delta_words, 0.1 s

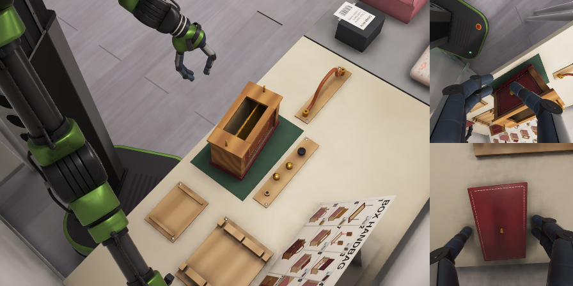R -203 1243 236, 1 100 0, 79 -1 -61, 102, tips 0 -60 146, 12 59 147, -12 59 147. L -92 1085 868, 16 96 -24, 98 -12 18, 28, tips 0 23 145, 12 -22 146, -12 -22 146. Base. Camera 2039, -4 86 50, 100 4 0

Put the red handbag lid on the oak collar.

R down 1 tipaway 0 close 1t500500500i500500500m500500500 L right 0 open 1t500499500i500500500m500500500
